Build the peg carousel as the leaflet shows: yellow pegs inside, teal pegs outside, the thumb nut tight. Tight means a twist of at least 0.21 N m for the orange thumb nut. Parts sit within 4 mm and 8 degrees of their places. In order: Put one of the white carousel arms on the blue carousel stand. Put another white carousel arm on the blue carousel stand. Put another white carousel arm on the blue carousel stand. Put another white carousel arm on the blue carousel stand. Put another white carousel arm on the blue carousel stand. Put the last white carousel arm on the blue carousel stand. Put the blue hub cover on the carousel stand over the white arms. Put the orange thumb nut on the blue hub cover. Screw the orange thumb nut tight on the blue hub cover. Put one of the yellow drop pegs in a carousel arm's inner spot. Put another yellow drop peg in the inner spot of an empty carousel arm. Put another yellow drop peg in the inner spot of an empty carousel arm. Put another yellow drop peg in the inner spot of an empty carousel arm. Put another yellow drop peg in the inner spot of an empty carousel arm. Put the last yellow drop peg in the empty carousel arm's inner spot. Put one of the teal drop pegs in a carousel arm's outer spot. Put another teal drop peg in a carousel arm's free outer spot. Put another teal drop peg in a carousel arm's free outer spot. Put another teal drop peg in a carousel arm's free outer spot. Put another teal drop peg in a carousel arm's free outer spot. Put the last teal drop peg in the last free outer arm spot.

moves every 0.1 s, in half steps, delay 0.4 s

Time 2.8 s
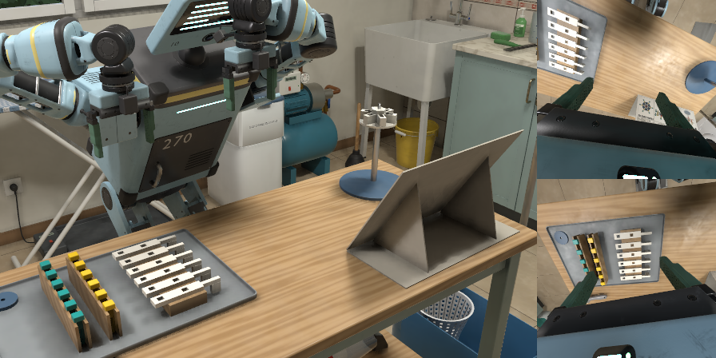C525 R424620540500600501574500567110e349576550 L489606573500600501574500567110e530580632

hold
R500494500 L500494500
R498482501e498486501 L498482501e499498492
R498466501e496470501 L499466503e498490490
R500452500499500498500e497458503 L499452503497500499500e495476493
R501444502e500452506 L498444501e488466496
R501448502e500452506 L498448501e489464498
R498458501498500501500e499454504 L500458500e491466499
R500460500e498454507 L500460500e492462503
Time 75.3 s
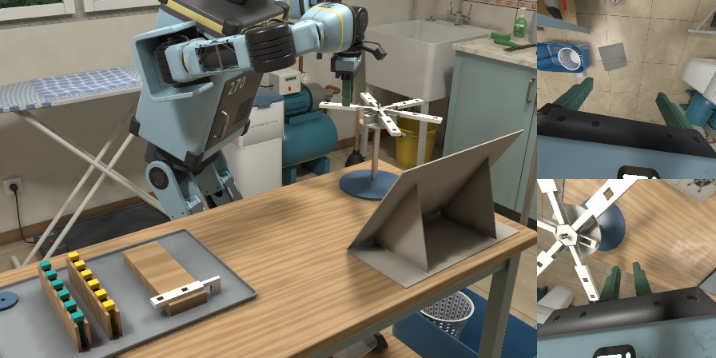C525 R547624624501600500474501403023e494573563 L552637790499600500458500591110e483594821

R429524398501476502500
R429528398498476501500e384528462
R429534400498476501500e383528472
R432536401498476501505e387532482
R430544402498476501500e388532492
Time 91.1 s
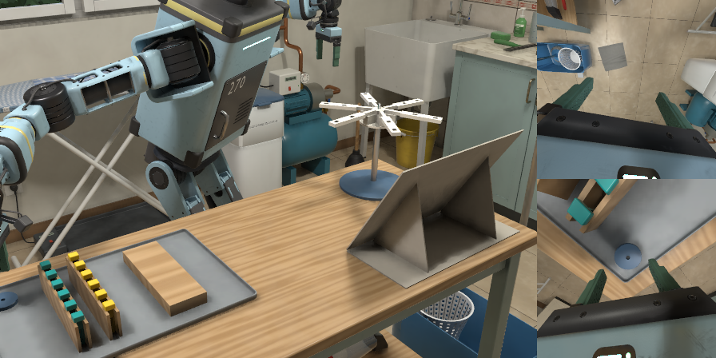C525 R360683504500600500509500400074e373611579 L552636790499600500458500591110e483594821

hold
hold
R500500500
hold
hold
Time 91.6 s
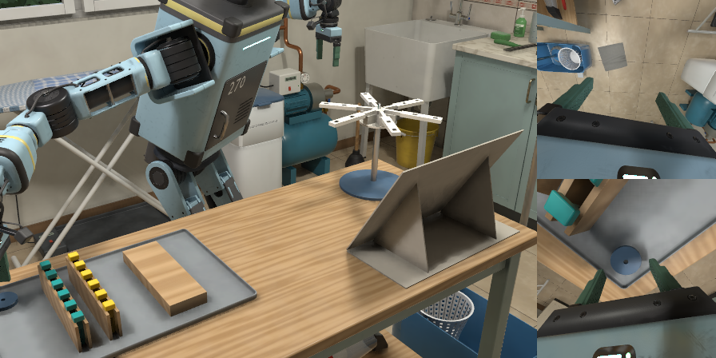C525 R360686504500600500509500400076e374612578 L552637790499600500458499591110e483594821

hold
R504508501500498500500
R507518502500496500500
R505522502
R503520501
R500516500e506516498
R500514500
R500510500
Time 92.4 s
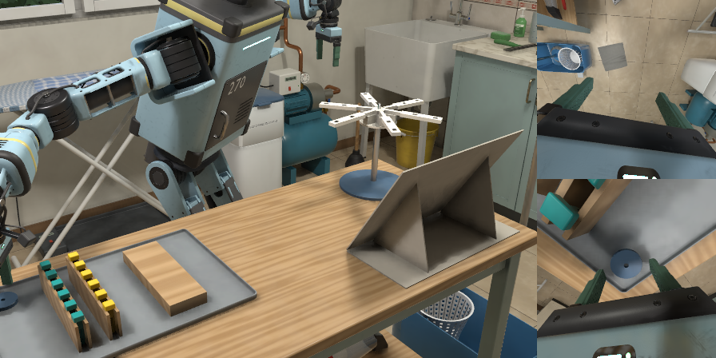C525 R361689504500600500510500401076e375613578 L552637790499600500458499591110e483594821

hold
hold
R500500500
hold
hold
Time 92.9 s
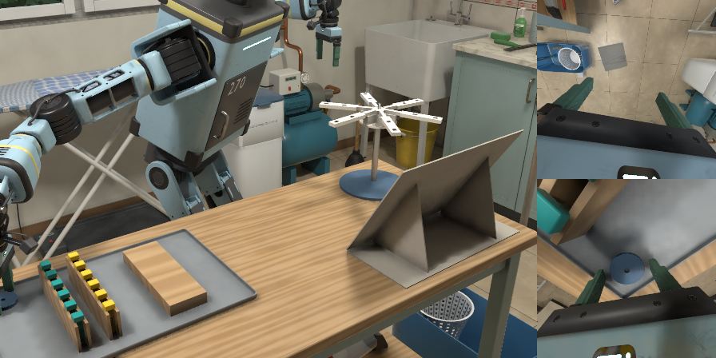C525 R361692504500600500510500401076e376616577 L552637790499600500458500591110e483594821

R500500500500500500472
hold
hold
hold
hold
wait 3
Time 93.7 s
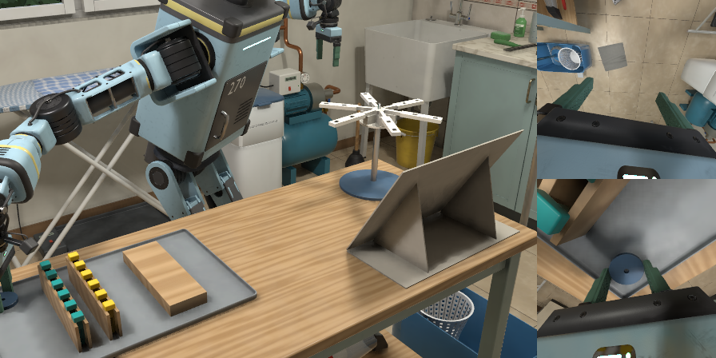C525 R361692504500600500510500401057e376616577 L552637790499600500458499591110e483594821

R501474502
R505444502
R524420514
R548410525e465458543
R571412538e467470548
R589420546e472476546
R600432553e478474538
R604438556e483476530
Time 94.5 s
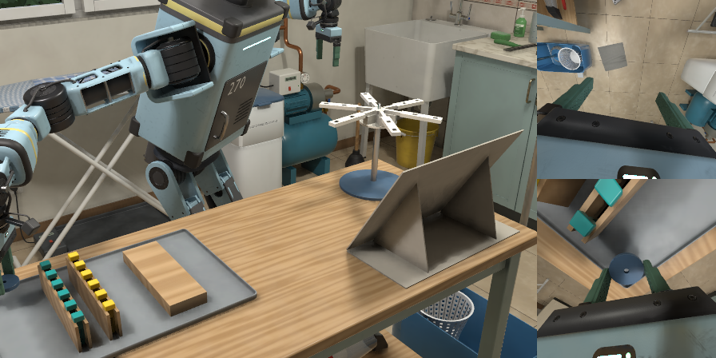C525 R368674508500600499510499401057e370608584 L552636790499600500458500591110e483594821

R604442558e489488523
R606442557e495490510
R606444557e498486501
R607442554e501488491
R607444554e509490478
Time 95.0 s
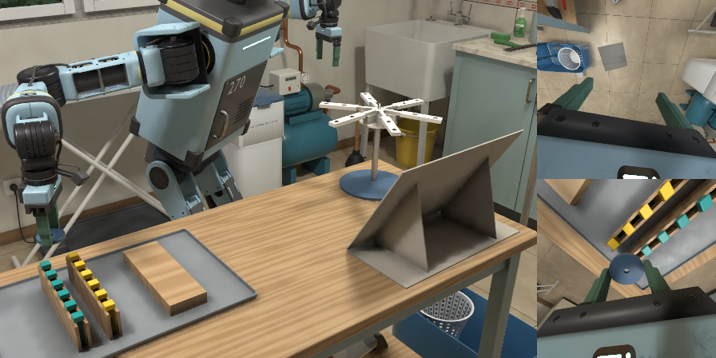C525 R395656523499600499510499401057e364602594 L552637790499600500458499591110e483594821

R608442556e511472471
R608442556e515460460
R608442556e524462449
R608442556501500497500e534458441
R609442558e544460433
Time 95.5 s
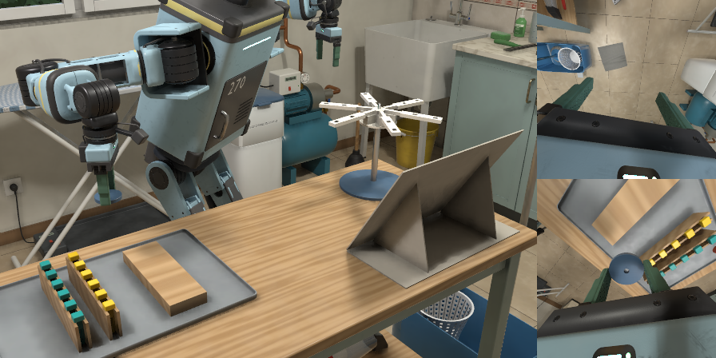C525 R420642536499600499510499401057e365597590 L552637790499600500458499591110e483594821

R609446560e555460424
R610452562
R610460566
R611468570
R610476573504500499500
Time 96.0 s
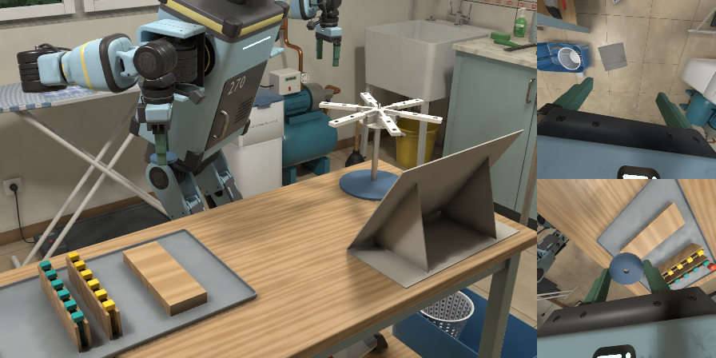C525 R448627552499600499510499401057e375586574 L552637790499600500458499591110e483594821

R609484577
R610492579
R606496580e679532447
R607498582502500499500e675512472
R607498582e659488491
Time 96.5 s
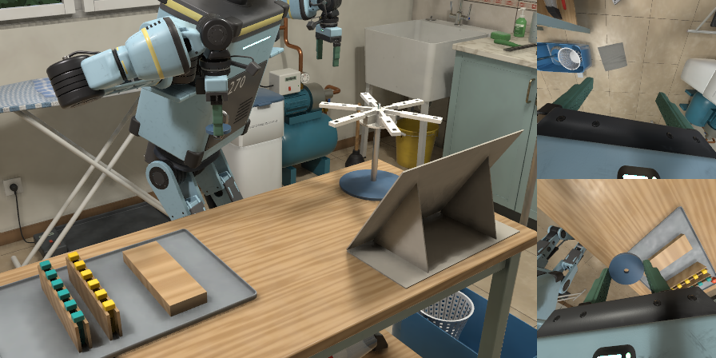C525 R480618573499600500510500401057e408589548 L552636790499600500458499591110e483594821

R604500581e639462508
R604500581e630450523
R606500580e624448536
R606500580e619458546
R606500580e616474555
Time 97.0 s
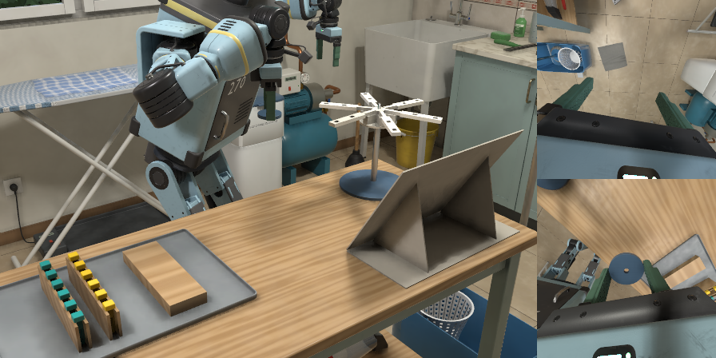C525 R508618595499600500510500401057e453590542 L552636790499600500458499591110e483594821

R606502580e610486562
R606500580
R606500580
R606502580
R605502578
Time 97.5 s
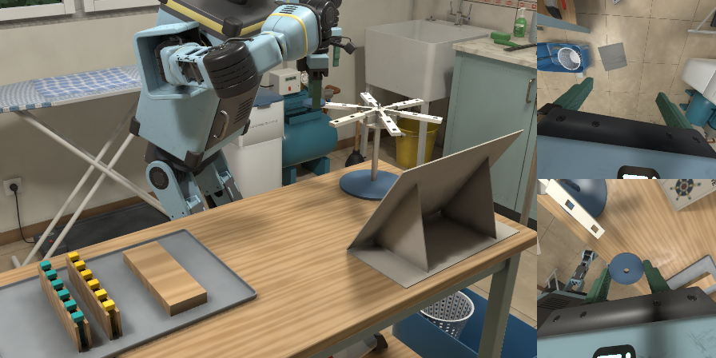C525 R536618617499600499510499401057e486580556 L552637790499600500458499591110e483594821

R605504578
R602508575
R587522562
R566536546
R536542523
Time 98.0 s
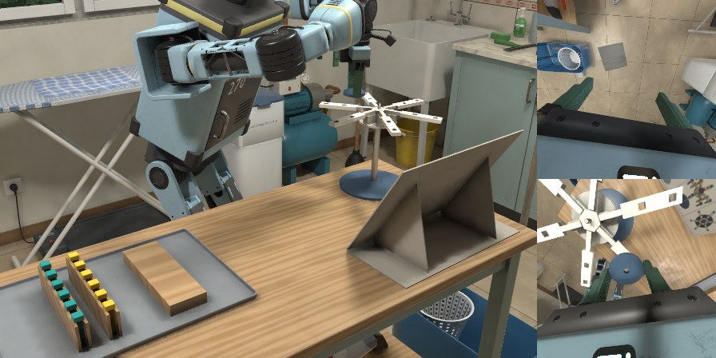C525 R561618636499600499510499401057e510578580 L552636790499600500458499591110e483594821

R512538504
R503524497
R501510497502500499500
hold
R501502497
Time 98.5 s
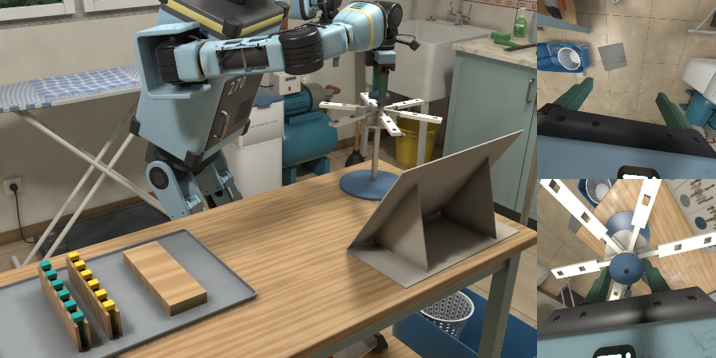C525 R575627647500600499510499401057e519582595 L552637790499600500458499591110e483594821

hold
hold
R500500500
hold
hold
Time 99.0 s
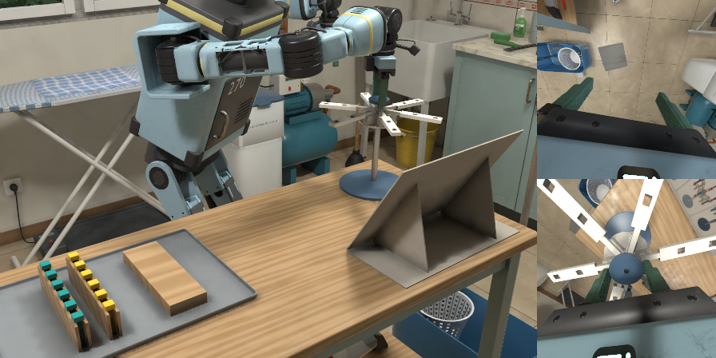C525 R575628647500600500510500401057e519583595 L552637790499600500458500591110e483594821

hold
R502500499499500503500
R502502499
R500506500
R498510501
R500510500
R500506500
hold
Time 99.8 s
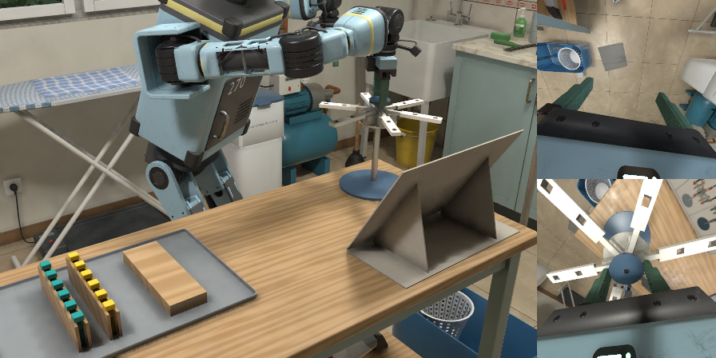C525 R575629647499600499510499401057e519583595 L552637790499600500458500591110e483594821

hold
R500508500
R500514500
R500514500
R502508499500500500514
R500504500500500500511
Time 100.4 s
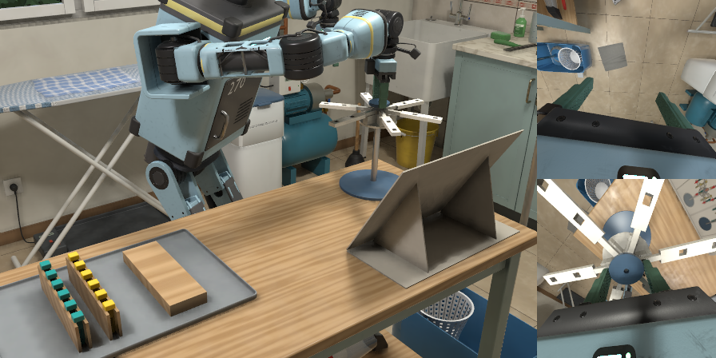C525 R575631647499600499510499401057e519584595 L552637790499600500458500591110e483594821

R500502500
hold
hold
hold
hold
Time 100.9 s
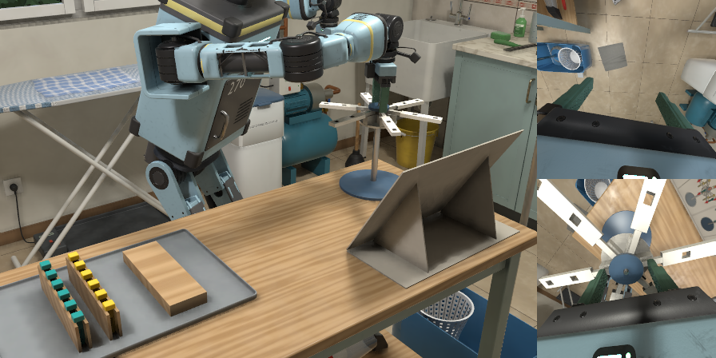C525 R575633647499600499510500401071e519585595 L552637790499600500458500591110e483594821

hold
R500480500
R500460500
R501452502
R498458501 L500500500
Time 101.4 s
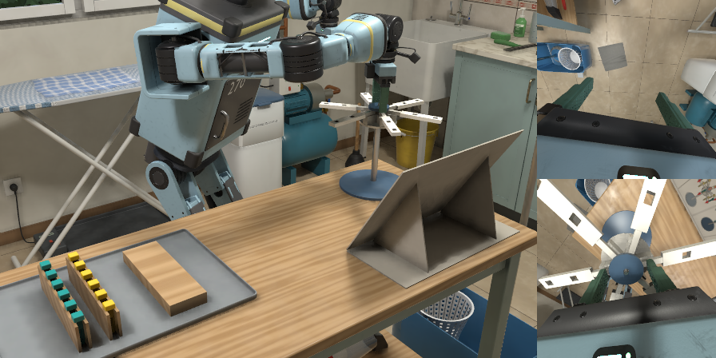C525 R575633647499600499510500401068e519585595 L552637790499600500458499591110e483594821

R500474500
R500490500
hold
hold
hold
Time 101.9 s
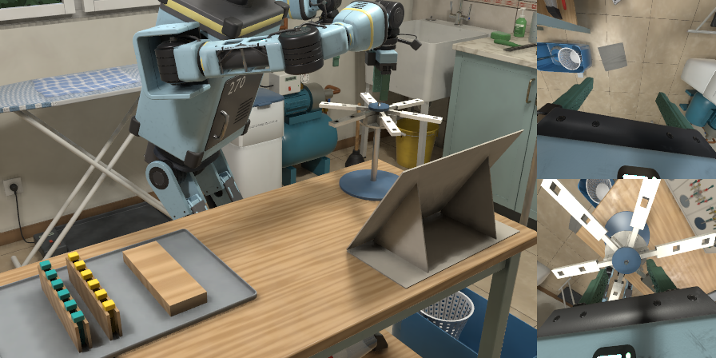C525 R575623647499600499510499401068e519580596 L552636790499600500458500591110e483594821

B501496503
B502490509
B503483515
B504476520
B505471524
B506468526
B507467528
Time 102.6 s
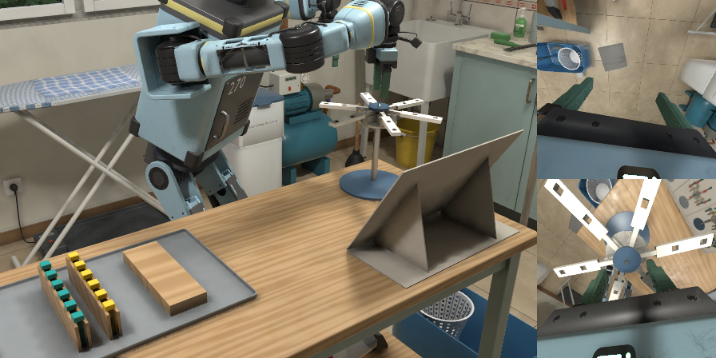C525 R576623646499600499513499401068e520580594 L549637789499600500456500590110e479594818

B507467528
B506469526
B505473523
B504479518
B503484514
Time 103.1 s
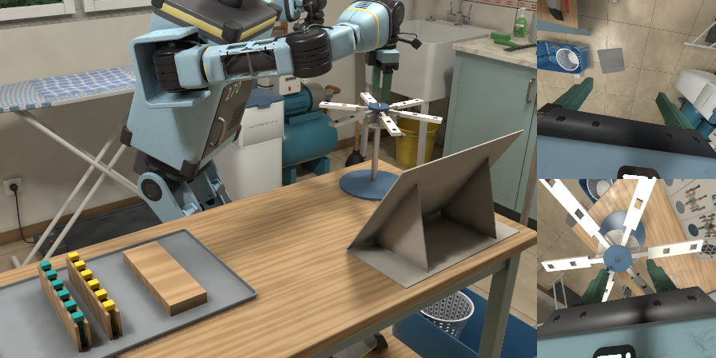C525 R575623641499600499521499402068e525580584 L536636781499600500448500586110e462594802

B501491508
hold
hold
hold
hold
